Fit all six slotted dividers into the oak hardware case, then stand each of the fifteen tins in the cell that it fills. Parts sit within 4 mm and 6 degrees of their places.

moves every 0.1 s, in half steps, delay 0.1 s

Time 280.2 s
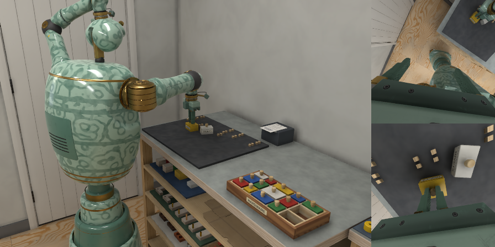C520 R506658681500600500543500410014e504584611 L401552666505600507578500438110e335532674

R500472500
R499448499
R499432499
R500436500
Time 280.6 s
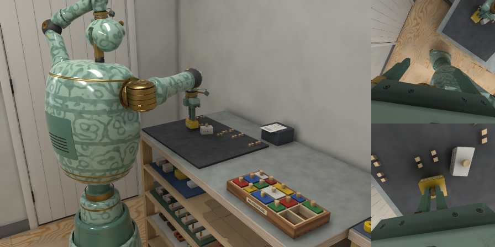C520 R506648681501600501543500410014e506578610 L401552666505600507578500438110e335532674

R499452499
R501474499
hold
R500498500
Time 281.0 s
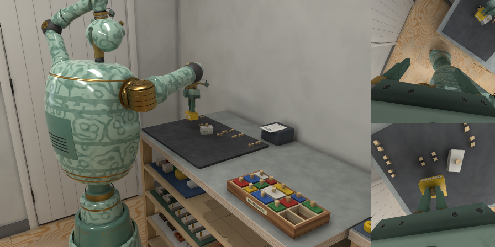C520 R506642681500600500543500410014e506575609 L401552666505600507578500438110e335532674

hold
B500499500
B498492501
B494482502
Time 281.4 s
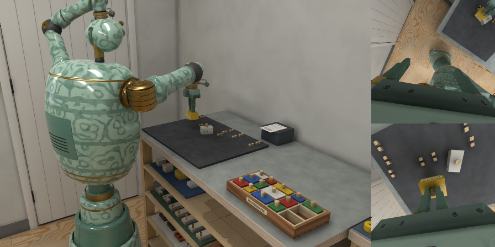C520 R506642680501600500543500410014e507575609 L401553665506600507578500438110e335532673

B491473502
B491471502
B493477502
R497500503 B497489501
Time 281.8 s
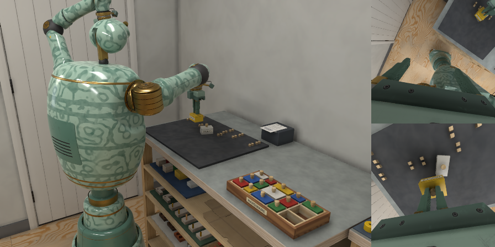C520 R513642670500600501544501410014e513575599 L409552653505600508579501438110e341532663

hold
hold
hold
hold
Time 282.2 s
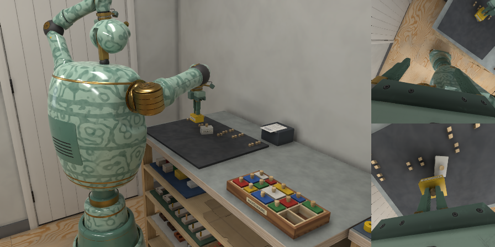C520 R513642670500600500544500410014e513575599 L408553654505600507579500438110e342532662

hold
hold
hold
hold
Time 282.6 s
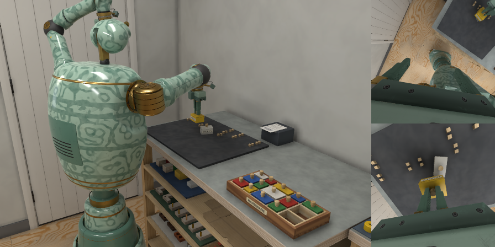C520 R513642670500600500544500410014e513575599 L408553654505600507579500438110e342532662

hold
R516488477
R535480453
R554484427
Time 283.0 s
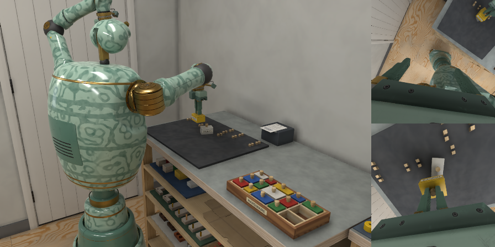C520 R517640665501600501544500410014e519572594 L408553655506600507579500438110e342532662

R566492408499498501500
R571496397
R571498394497498500500
R570498390e553488399
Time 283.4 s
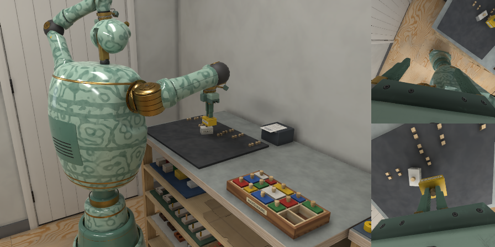C520 R531639644501600501545500411014e534569574 L408552654505600507579500438110e342532662

R568498389e544488394
R567498387499498501500
R564498387
R561498387497498500500
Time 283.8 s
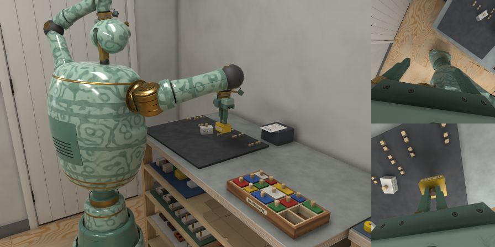C520 R548639617500600501546501411014e543568550 L408552654505600507579500438110e342532662

R559498383
R558498382
R555500382
R552500382497498500500
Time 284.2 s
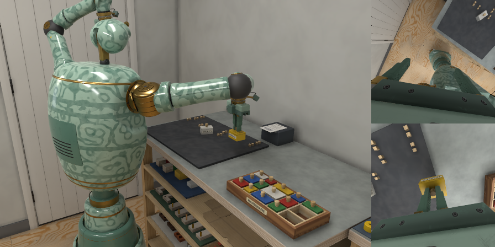C520 R560639592500600501547501412014e544572525 L408552654505600507579500438110e342532662

R550498382
R549498379
R547498379499498501500
R545500378
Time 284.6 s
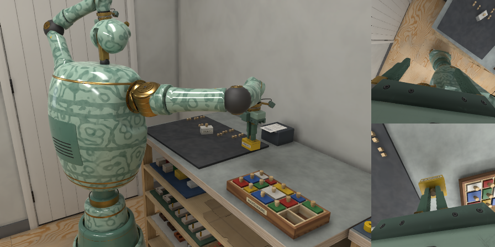C520 R570639566500600501548501412014e539578505 L408552654505600507579500438110e342532662

R544500377
R541498377497498500500
R538498377
R535498377
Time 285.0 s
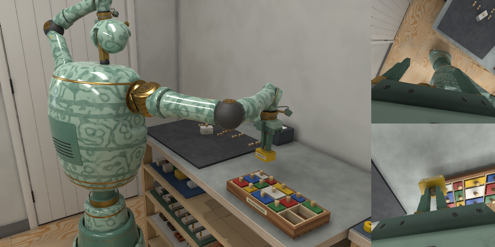C520 R578639543500600501549501413014e530585490 L408552654505600507579500438110e342532662

R534498376e462532459
R531498376497498500500
R528500376
R527500375
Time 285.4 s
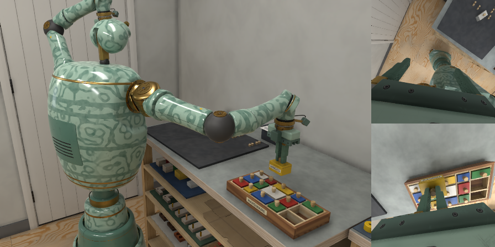C520 R586639513500600500550500413014e523591482 L408552654505600507579500438110e342532662

R525498373499498499500
R521498372e488516489
R518502378e496514496
R515516393497498500500e499510501
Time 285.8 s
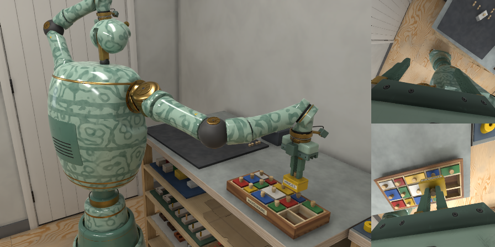C520 R591639490500600501551501414014e520594479 L408552654505600507579500438110e342532662

R511530415
R505536453
R502534483
R500520497
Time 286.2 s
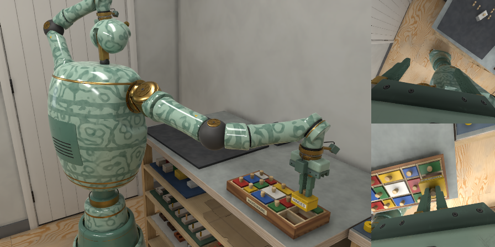C520 R592648478500600500551500414014e520595480 L408552654505600507579500438110e342532662

hold
hold
hold
R500502500501500501500
R499506499503500500500
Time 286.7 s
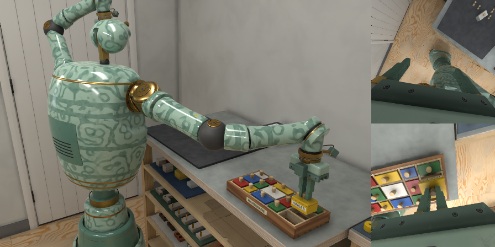C520 R592648478500600500551500414014e520595480 L408552654505600507579500438110e342532662

R497508500503502500500
R497510500503502500500
R499510499503500500500
R499510499503500500500
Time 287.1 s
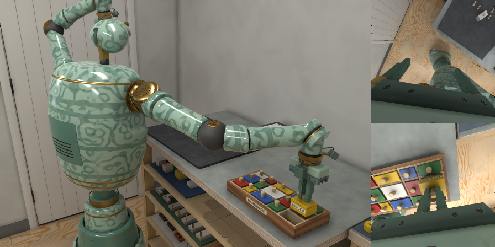C520 R592650478500600502551502414014e520595480 L408552654505600507579500438110e342532662

R500508500
R500508500
R500510500
R500510500
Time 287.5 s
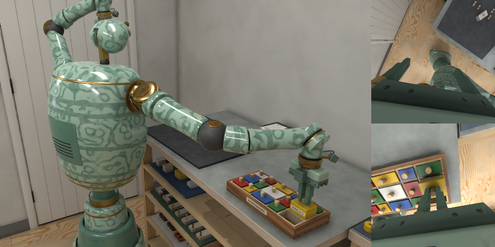C520 R592653478500600503550503414014e520596480 L408552654505600507579500438110e342532662

R499508499
R499508499
R499510499
R500510500
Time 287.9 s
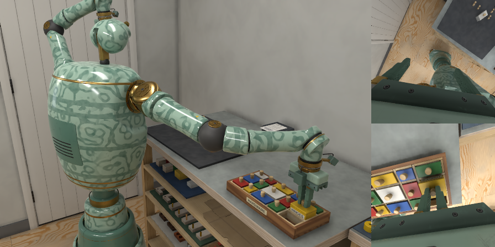C520 R592655478500600503550503414014e520596480 L408552654505600507579500438110e342532662

R500510500
R500510500
R499510499
R500508500
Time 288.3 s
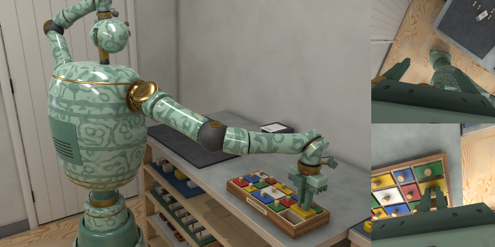C520 R592658478500600503550503414014e520596480 L408552654505600507579500438110e342532662

R500506500
R500504500499500499512e500508500
Re500510500
hold
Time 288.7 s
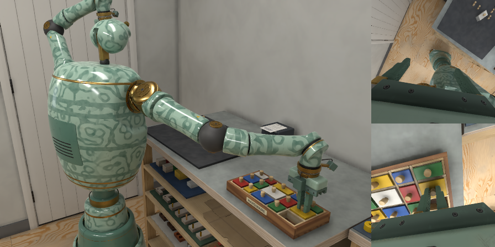C520 R592659478500600503550502414025e520598480 L408552654505600507579500438110e342532662

hold
hold
hold
R499472501
R498446511501500501503
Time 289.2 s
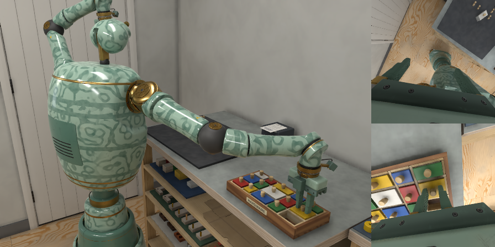C520 R592657478500600503550502414026e520597480 L408552654505600507579500438110e342532662

R489450550500502500500
R483468591500504500500
R479484611500506500500
R476496620500506500500e507496504
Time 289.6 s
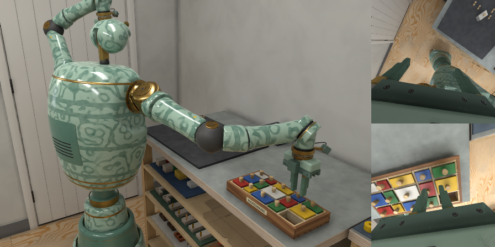C520 R589649495501600502548501412029e518595478 L408552654505600507579500438110e342532662

R475500621501506501500e515492511
R472500624501506501500e520486516
R470500623501506501500e526480522
R470498623503506500500e532472527
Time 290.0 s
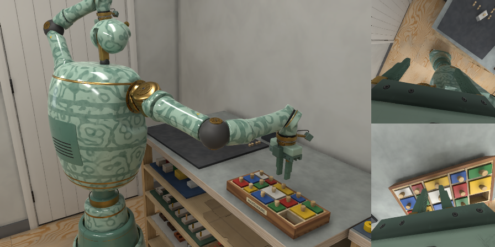C520 R583649521501600502544501410029e522593481 L408552654505600508579500438110e342532662

R466500622501506501500e535472536
R466500619501504501500e540468542
R466500622503504500500
R463502622503506500500
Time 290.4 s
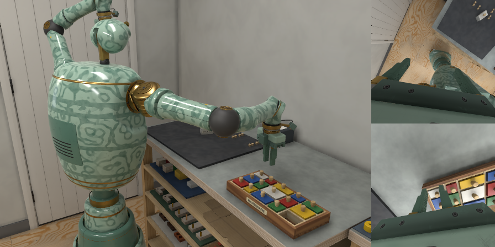C520 R576649547500600502540501408029e531585491 L408552654505600508579500438110e342532662

R462500620500506500500
R461500622500506500500
R459500618503506500500
R459498618503506500500
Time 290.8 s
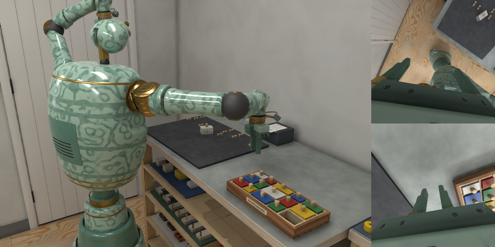C520 R566649576500600501535501406029e540578508 L408552654505600508579500438110e342532662

R456498618503506500500
R453500618501506501500
R453500615501506501500e512476607
R452500616
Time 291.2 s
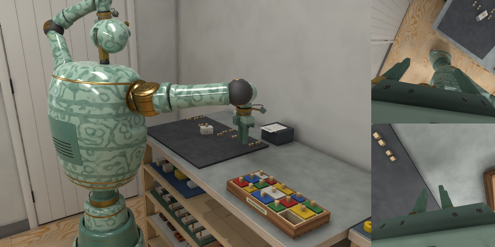C520 R558649598500600500531500405029e545573531 L408552654505600508579500438110e342532662

R453498615501504499500
R449498614501506499500
R449498614503506500500
R447500612503506500500
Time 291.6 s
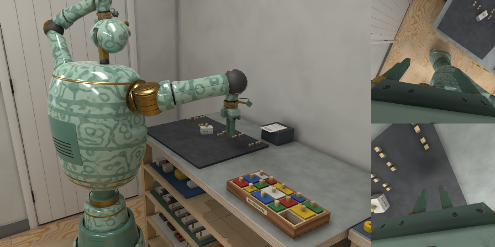C520 R547649623500600500527500404029e542571555 L408552654505600508579500438110e342532662

R445500612503506500500
R443498611500506500500
R443498611500506500500
R444500607501506499500
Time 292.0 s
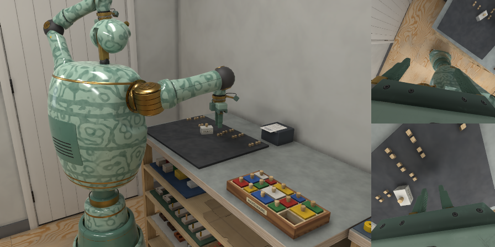C520 R534649650500600499522499402029e532574579 L408552654505600508579500438110e342532662

R448500597503506500500
R455502581503504500500
R465508558
R479510538501502499500
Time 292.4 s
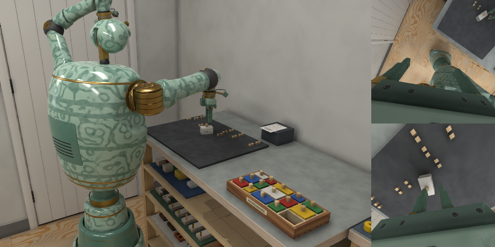C520 R525650666499600500519500402029e519580595 L408552654505600507579500438110e342532662

R491506519
hold
hold
hold
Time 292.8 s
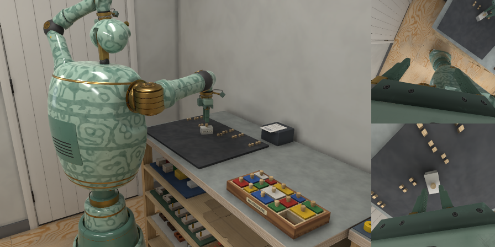C520 R525651667500600500518500402029e516581597 L408552654505600507579500438110e342532662

hold
hold
R501508499501502499500
R503520500501504499500e497504503
R500528500
